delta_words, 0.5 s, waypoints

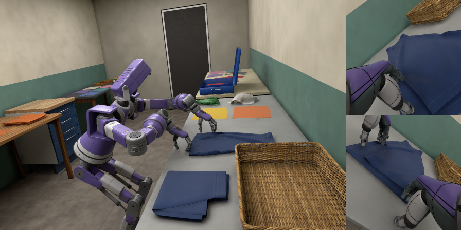R -13 590 1320, -4 100 0, 98 4 -20, 45, tips 15 17 124, 21 77 125, 4 77 125, -12 78 122. L 151 566 1486, 2 100 0, -92 2 40, 68, tips 15 -10 127, 20 -90 127, 4 -95 126, -13 -97 122. Base. Camera 608, -3 28 96, 99 12 0

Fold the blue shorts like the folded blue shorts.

R down 1 tipaway 0 close 1t500500500i499500500m500500501r500500500 L up 1 tipaway 0 open 8t500507497i501498497m500508499r500510500 B500500500
